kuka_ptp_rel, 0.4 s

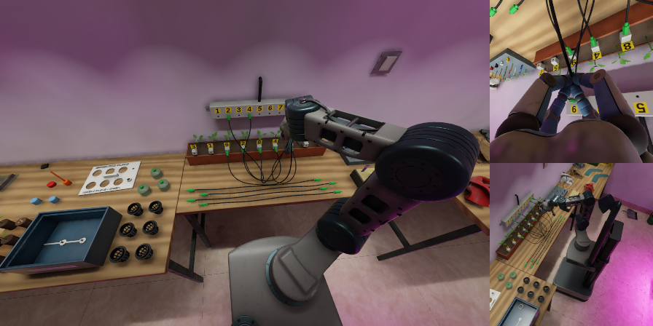R joints 62 -95 -7 117 45 41 -21, 525 -131 269, 52 -31 -80, 85 32 43, 0, tips 0 -10 159, 16 0 158, 0 7 156, -9 0 158. Torso joints 539. Base. Head -8 50. Camera 16 152 727, 64 -9 -77, -14 -99 0

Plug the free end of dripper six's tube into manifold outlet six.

PTP_REL {A1 -4.29, A2 7.48, A3 4.51, A4 -9.98, A5 -10.77, A6 1.44, A7 -9.74}
